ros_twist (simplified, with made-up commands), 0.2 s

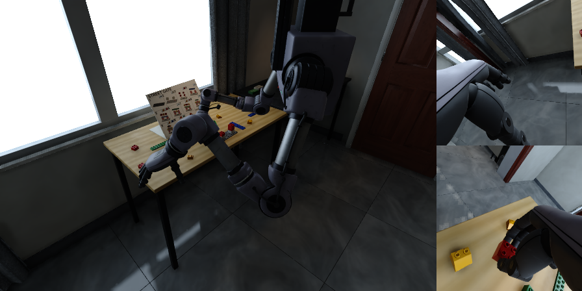R 454 -289 87, 0 0 -100, 27 96 0, 25, tips 16 28 124, 22 68 125, 5 67 125, -12 43 55, -28 40 51. L 461 340 288, 0 0 -100, -100 0 0, 96, tips 15 12 123, 26 -105 124, 5 -106 125, -16 -106 122, -40 -102 103. Base. Camera 215 879 789, 10 -83 -55, -99 -12 -1

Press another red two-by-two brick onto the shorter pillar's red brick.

right_twist: {linear: {x: 0.000, y: 0.000, z: 0.000}, angular: {x: 0.00, y: 0.00, z: 0.00}}
right_gripper: {position: 0.010}
right_thumb: {thumb_x: 0.000, thumb_y: 0.000, thumb_z: 0.000}
right_index: {index_x: 0.000, index_y: 0.000, index_z: 0.000}
right_middle: {middle_x: 0.000, middle_y: 0.000, middle_z: 0.000}
right_ring: {ring_x: 0.000, ring_y: 0.000, ring_z: 0.000}
right_little: {little_x: 0.000, little_y: 0.000, little_z: 0.000}
left_twist: {linear: {x: 0.000, y: 0.000, z: 0.000}, angular: {x: 0.00, y: 0.00, z: 0.00}}
left_gripper: {position: 0.096}
left_thumb: {thumb_x: 0.000, thumb_y: 0.000, thumb_z: 0.000}
left_index: {index_x: 0.000, index_y: 0.000, index_z: 0.000}
left_middle: {middle_x: 0.000, middle_y: 0.000, middle_z: 0.000}
left_ring: {ring_x: 0.000, ring_y: 0.000, ring_z: 0.000}
left_little: {little_x: 0.000, little_y: 0.000, little_z: 0.000}
cmd_vel: {linear: {x: 0.019, y: 0.062}, angular: {z: -0.55}}
